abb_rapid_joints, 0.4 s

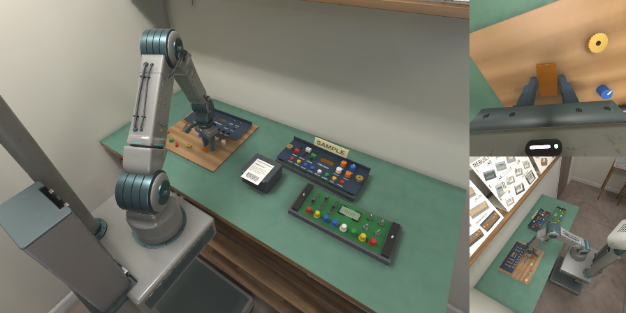R joints -24 42 -2 111 2 27 32, 495 187 22, 0 0 -100, 19 98 0, 38. Torso joints 596. Base. Camera -137 -483 820, 56 46 -69, 59 -81 -6
MoveAbsJ [-24.4,42.3,-1.5,111.2,2.5,26.8,31.8], vmax, fine, tool0;
g_MoveTo 37.7;
Set_torso [596.1];
Set_base [0.0,0.0,0.0];

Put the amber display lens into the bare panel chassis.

MoveAbsJ [-24.4,42.3,-1.5,111.1,2.5,26.8,31.8], vmax, fine, tool0;
g_MoveTo 0.0;
Set_base [0.1,0.0,0.0];
